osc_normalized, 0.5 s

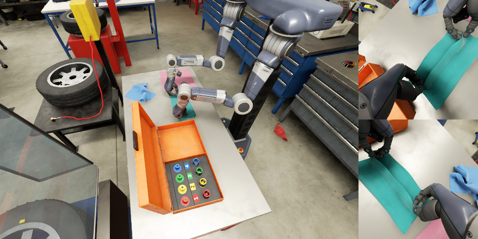R 469 -102 31, -50 0 -86, 82 31 -48, 1, tips 16 41 123, 23 57 125, 6 56 124, -10 40 62, -21 39 55. L 469 108 32, -51 0 -86, -82 31 48, 0, tips 17 -44 123, 24 -57 125, 6 -54 124, -10 -42 57, -22 -41 52. Base. Camera 670 765 817, -16 -62 -77, -97 26 -1

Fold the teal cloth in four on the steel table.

[0.059, 0.006, 0.031, -0.007, -0.016, -0.001, 0.54, -0.003, -0.038, 0.006, -0.002, 0.036, 0.001, 0.004, 0.035, 0.002, 0.000, -0.002, 0.006, 0.001, -0.002, 0.017, 0.053, -0.001, 0.033, -0.007, -0.014, -0.014, 0.54, -0.002, 0.088, 0.014, 0.002, -0.063, 0.008, 0.001, -0.064, 0.009, -0.006, 0.001, 0.039, -0.002, 0.008, 0.030, 0.000, 0.000, 0.000]
